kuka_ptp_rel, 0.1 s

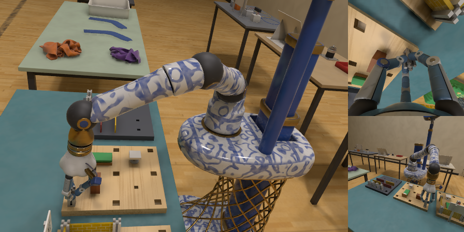R joints -55 59 -44 71 40 60 5, 578 300 50, 9 1 -100, 99 6 9, 9, tips 0 -5 145, 13 6 146, -17 8 145. Torso joints 498. Base. Camera 497 920 692, -22 -83 -51, -98 17 15

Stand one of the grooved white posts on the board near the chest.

PTP_REL {A1 0.03, A2 0.13, A3 0.11, A4 0.05, A5 0.05, A6 -0.20, A7 -0.02}
GRIP(0.0)
